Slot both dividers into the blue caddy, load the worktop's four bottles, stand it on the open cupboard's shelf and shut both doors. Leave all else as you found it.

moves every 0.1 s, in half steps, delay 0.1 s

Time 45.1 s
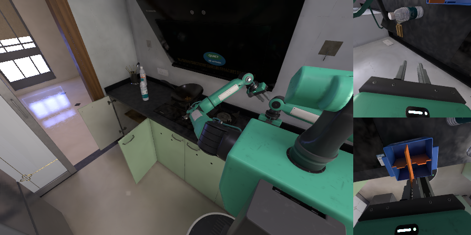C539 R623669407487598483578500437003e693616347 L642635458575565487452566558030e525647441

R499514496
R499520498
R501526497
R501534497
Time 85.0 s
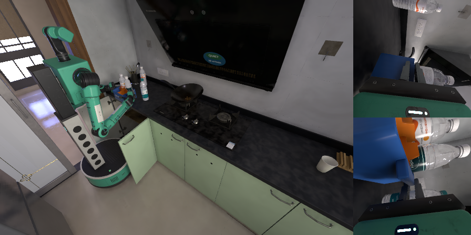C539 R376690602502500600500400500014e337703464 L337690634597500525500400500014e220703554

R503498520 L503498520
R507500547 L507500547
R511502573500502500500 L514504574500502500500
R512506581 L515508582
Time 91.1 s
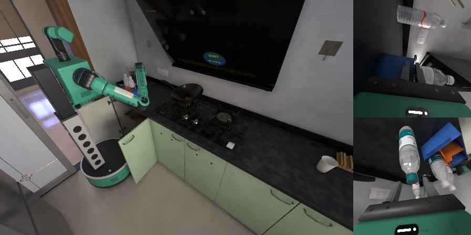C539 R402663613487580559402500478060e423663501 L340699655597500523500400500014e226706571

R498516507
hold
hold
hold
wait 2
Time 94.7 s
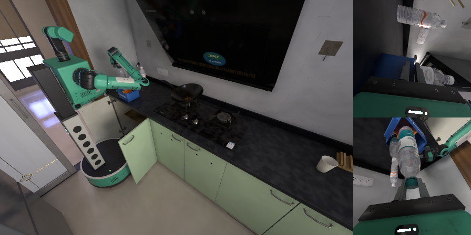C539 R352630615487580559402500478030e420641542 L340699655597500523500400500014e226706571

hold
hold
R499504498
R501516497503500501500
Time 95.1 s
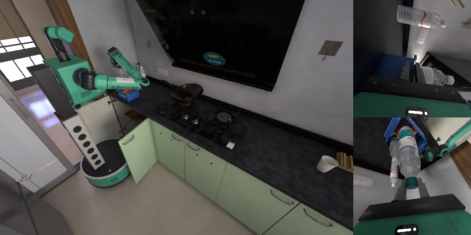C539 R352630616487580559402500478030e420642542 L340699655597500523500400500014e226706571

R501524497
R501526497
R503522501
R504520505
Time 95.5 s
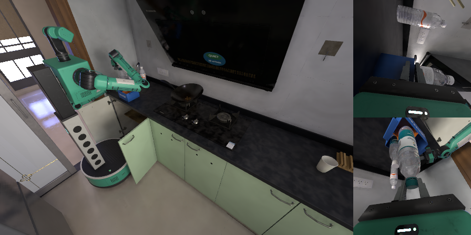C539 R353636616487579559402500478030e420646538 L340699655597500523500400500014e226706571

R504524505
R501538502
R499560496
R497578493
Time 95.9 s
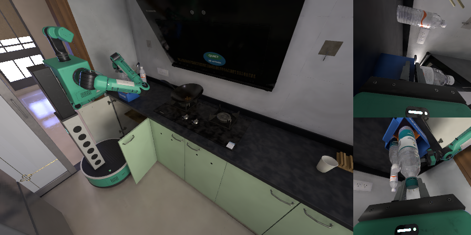C539 R354645617487579559402500478030e420651534 L340699655597500523500400500014e226706571

R495586493
R497582497
R499564498
R499542498
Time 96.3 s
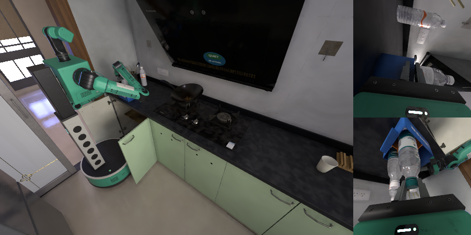C539 R353662616487579559402500478030e418661525 L340699655597500523500400500014e226706571

R499518498
R499504496
hold
hold
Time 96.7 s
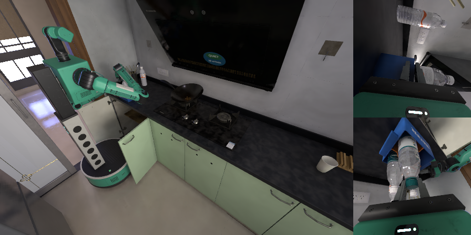C539 R353664616487579560402500478030e418662524 L340699655597500523500400500014e226706571

R500508500498500501528
hold
hold
hold
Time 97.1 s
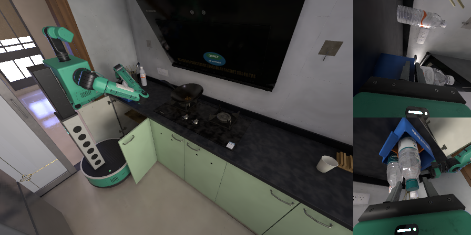C539 R353665616486579559402500478058e418662523 L340699655597500523500400500014e226706571

R499494496
R499474492
R502450489
R507426495502502499500
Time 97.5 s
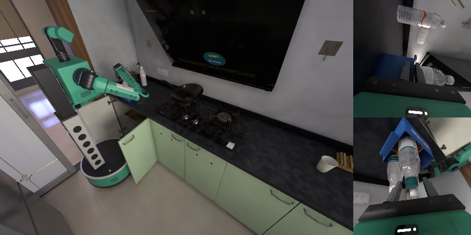C539 R353660615486579559402500478058e419660525 L340699655597500523500400500014e226706571

R512420510502504499500
R521442548500506500500
R528474584500508500500
R533494601500510500500
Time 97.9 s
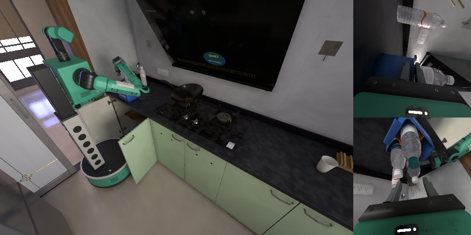C539 R357649621488579560402500481058e419654531 L340699655597500523500400500014e226706571

R535498602500510500500
R535498602500510500500
R536498604502512499500
R534498605502512499500
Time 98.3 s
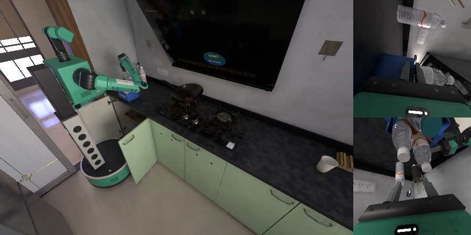C539 R365649646493580560401500489058e414649545 L340699655597500523500400500014e226706571

R534498605502510499500
R536498604500510500500
R536498604502512499500e467464558
R535498602502512499500
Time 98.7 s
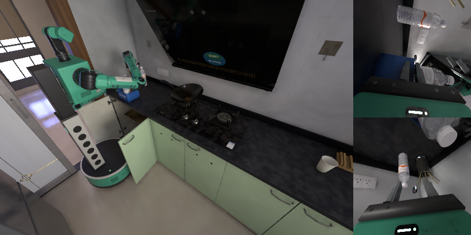C539 R372649668497580560400499497058e407643557 L340699655597500523500400500014e226706571

R535498602502512499500
R536498604502510499500
R535496602501510497500
R531498587501510497500
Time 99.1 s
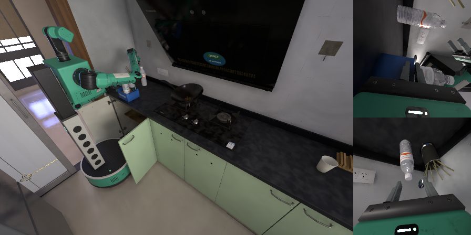C539 R378649687501580560400499503058e400636567 L340699655597500523500400500014e226706571

R524498568502508499500
R516498537502506499500
R507498512
hold
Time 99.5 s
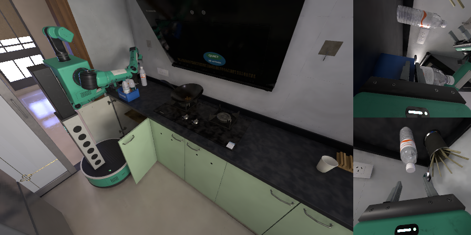C539 R382649699504580560400500508058e389628577 L340699655597500523500400500014e226706571

R501500497502500499500
hold
R501510502
R503524507
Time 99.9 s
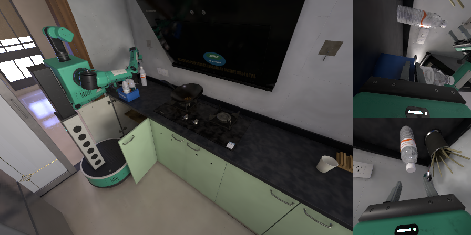C539 R383649700505579560400500508058e389628577 L340699655597500523500400500014e226706571

R502540512
R501546515502500499500
R499548515
R502544516
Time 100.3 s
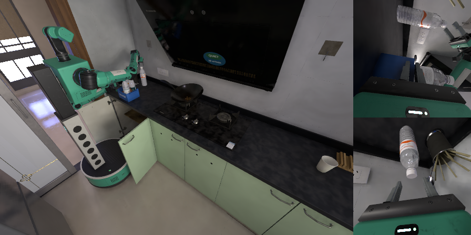C539 R383658703505579561400500508058e386630578 L340699655597500523500400500014e226706571

R503538514
R502530510
R501518504
hold
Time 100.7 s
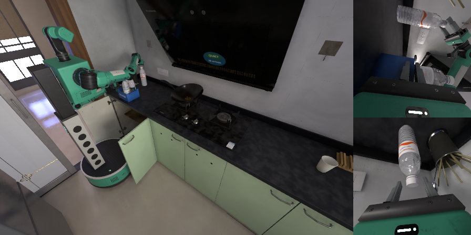C539 R383666706505579561400500508058e382632580 L340699655597500523500400500014e226706571

hold
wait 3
R500496496
hold
R500498496
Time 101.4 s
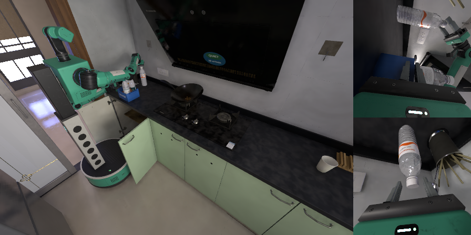C539 R383666706505579561400500508058e382632580 L340699655597500523500400500014e226706571

hold
hold
R499498498500500500460
R499498498500500500460
R499496496500500500460
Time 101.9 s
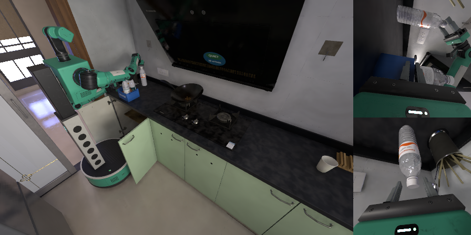C539 R383666706505579561400500508046e382632580 L340699655597500523500400500014e226706571

R500498496500500500465
R500496496
R500482496
R502464495
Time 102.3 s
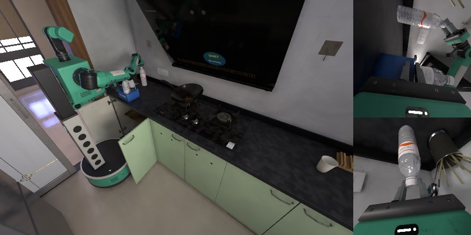C539 R383666706505579561400500508030e382632580 L340699655597500523500400500014e226706571

R509436486505500509500e529482491
R517418468510498520500e554496473
R536414448515496533500e574516452
R543416434517496543500e574530442
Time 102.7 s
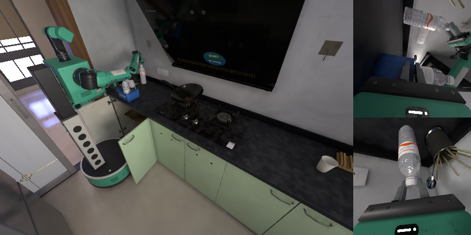C539 R385656703500578563400494508030e388631577 L340699655597500523500400500014e226706571

R540418425518498547500e571538434
R524416418519496544500
R509416411518496540500
R499418408514496537500
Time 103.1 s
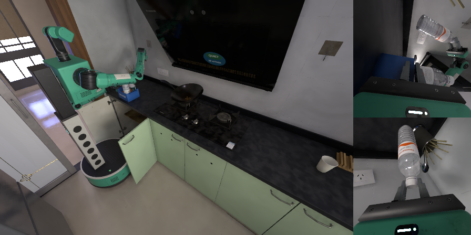C539 R393638687475565572408462503030e405640560 L340699655597500523500400500014e226706571

R487420406513498534500
R476424404512498530500
R463428405510498526500
R455432406509496522500
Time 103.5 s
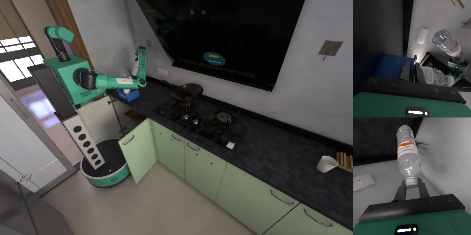C539 R391625670464554576416445499030e411646551 L340699655597500523500400500014e226706571

R447438407506498517500
R441444407505498513500
R433452410
R428458412
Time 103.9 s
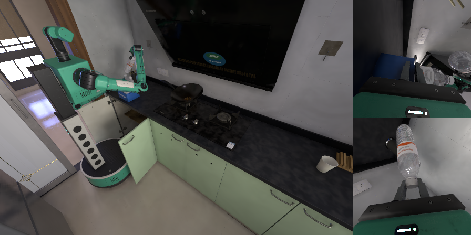C539 R381613651459547578422438496030e414651543 L340699655597500523500400500014e226706571

R423466416500498500500
R418474420498500494500
R409488426494500485500
R406502433491500478500
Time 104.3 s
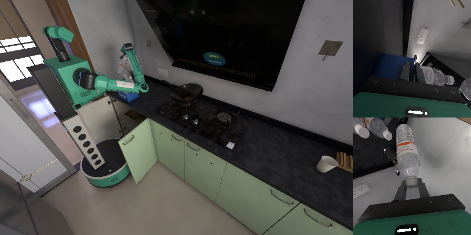C539 R364606632461550577419441497030e417649541 L340699655597500523500400500014e226706571

R405526449485500467500
R410548466481502456500
R427570494480504448500
R448584516479504446500
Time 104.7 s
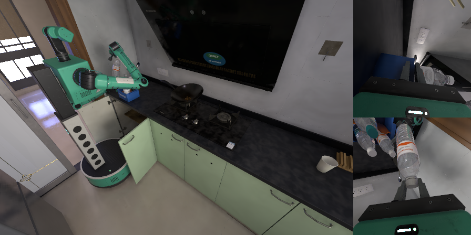C539 R345614624479567571406466504030e414638552 L340699655597500523500400500014e226706571

R467580526481502451500e480438548
R479562523485502461500e488438537
R492532512491502478500e496464519
Re500490504
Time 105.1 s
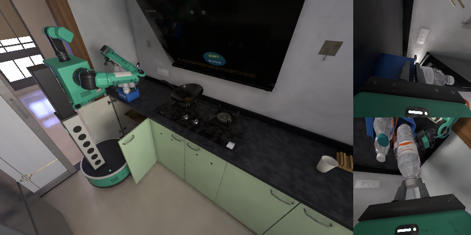C539 R339630629504579562400499508030e411627560 L340699655597500523500400500014e226706571

R500496496
hold
hold
hold
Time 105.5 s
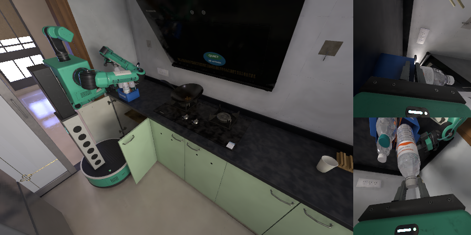C539 R339630629505579561400500508030e411627560 L340699655597500523500400500014e226706571

R499506498
R499518498
R499526498
R501524497
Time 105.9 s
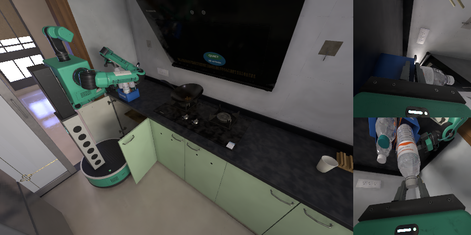C539 R338633629505579561400500508030e411629560 L340699655597500523500400500014e226706571

R504522500
R506520504
R503528503
R502538499
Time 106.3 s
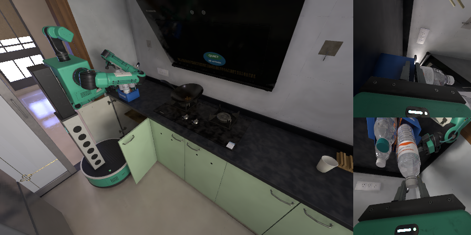C539 R339639630505579561400500508030e411634557 L340699655597500523500400500014e226706571

R499560496
R500596494
R502626495e504560466
R503586497
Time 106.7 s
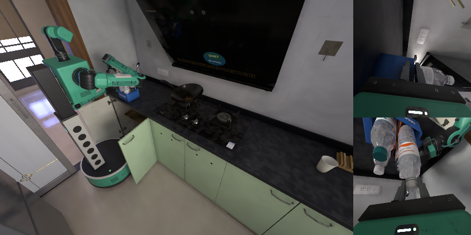C539 R339650630505579561400500508031e411640554 L340699655597500523500400500014e227706571

R500558494
R500536494
R499516496
R499504496
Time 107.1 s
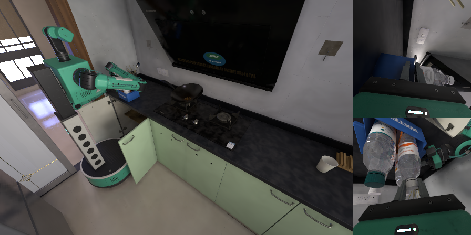C539 R339665630505578562400500508030e412647549 L340699655597500523500400500014e226706571

R499504498497500499500
hold
R502506499497500499528 L499506496500500500526
hold
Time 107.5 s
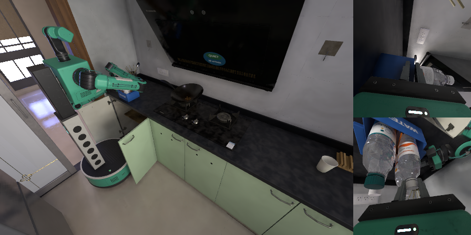C539 R339665630505579562400500508032e412647549 L340699655597500523500400500014e226706571

R499502498498500501500
hold
R498494494 L499500496
R498472490
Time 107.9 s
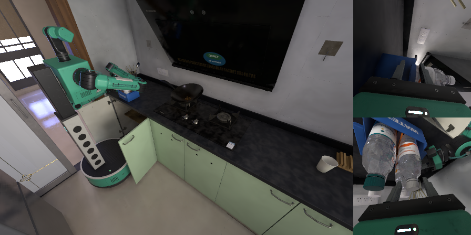C539 R339666630505579561400500508058e412648549 L340700655597500523500400500040e226706571

R499444485501500502500
R499414481501504508500
R504400477497512520500
R514402482490524540500e507482502
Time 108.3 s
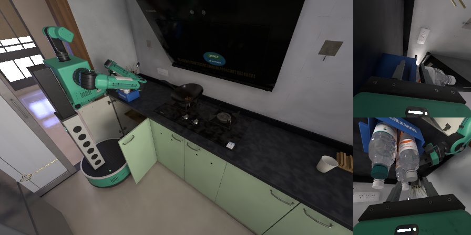C539 R339653627503579561401496510058e413642551 L340700655597500523500400500040e226706571

R524412489484532560500
R535426486486534570500
R542440475489532573500
R550452462494530573500
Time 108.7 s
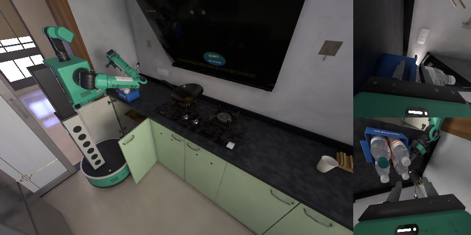C539 R344637625484582555412463530058e414644549 L340700655597500523500400500040e226706571

R554462451498526574500
R561482440506524571500
R566500432511520567500
R570518426516518558500
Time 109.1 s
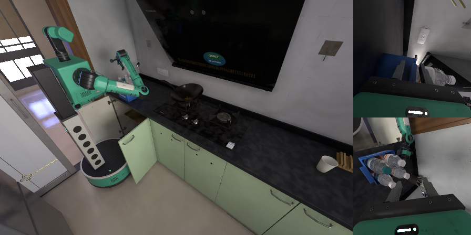C539 R355630615455567559449426545058e417659530 L340700655597500523500400500040e226706571

R568532427519516550500e460600329
R563550431522516541500e438594329
R558562435524516534500e417582335
R555572442525518527500
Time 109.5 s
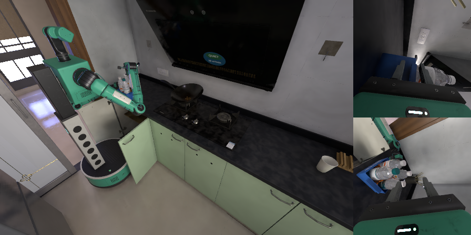C539 R371638599443536574489407536058e406683487 L340700654597500523500400500040e226706571

R549582449526520522500
R541594461525524516500
R532602473523528510500
R519608488520532503500
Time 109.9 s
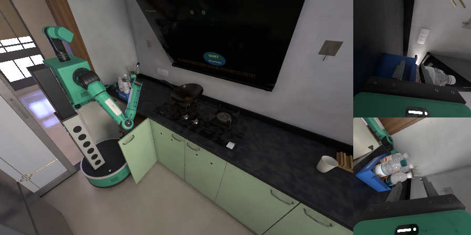C539 R381655589451513586507402519058e381694463 L340700654597500523500400500040e226706571

R510612503518534497500e356540470 L499498498
R497612520515536494500 L495498493
R489608532512536493500 L488496485
R479602545507536491500 L483494479
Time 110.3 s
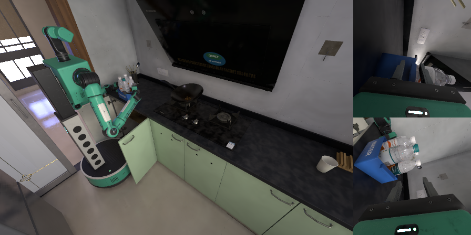C539 R382678591474502596508400504058e352701459 L340700654597500523500400500040e225706570

R473592551502536489500 L480492476
R474576549500532489500 L480494476
R478558536501524491500 L484494480
R488534520500514496500
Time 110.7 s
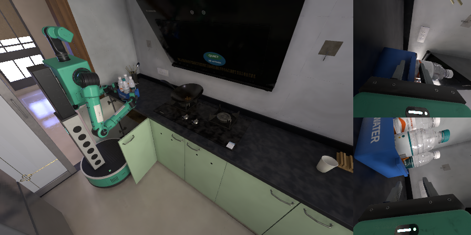C539 R377696600497500600501400500058e332704466 L336699649597500523500400500040e221705565

R496512506 L499498496
hold
hold
hold
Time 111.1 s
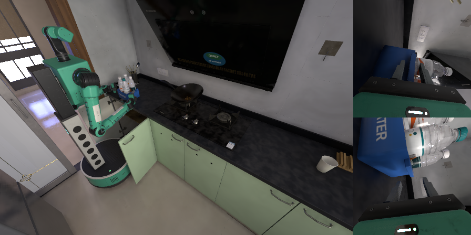C539 R377699602501500600500400500058e331704467 L335699648597500523500400500040e221705565

hold
hold
L497498499
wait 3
R495500508500502500500
R490500519500504500500
R488500530502504499500
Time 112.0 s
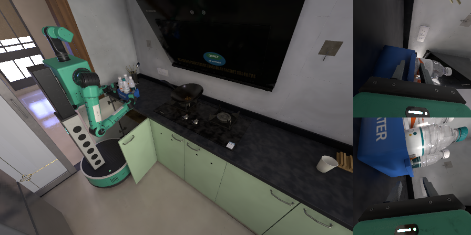C539 R376699603502500600500400500058e329704469 L335698648597500523500400500040e221705565

R490502536502504499500
R494500539
R499500537
R501498532e499506537
